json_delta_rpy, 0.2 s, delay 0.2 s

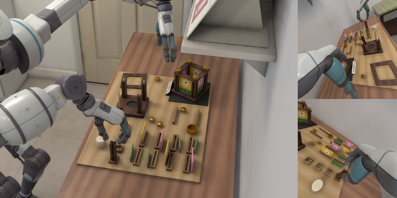R 737 -28 129, 0 2 -100, 94 34 1, 32, tips 22 32 153, 34 84 155, 9 84 155. L 652 513 167, 0 -2 -100, -72 70 -1, 119, tips 21 14 152, 30 -130 154, 6 -130 154. Base. Camera 1351 -858 1114, -39 68 -62, 87 49 0

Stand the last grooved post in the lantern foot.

{}
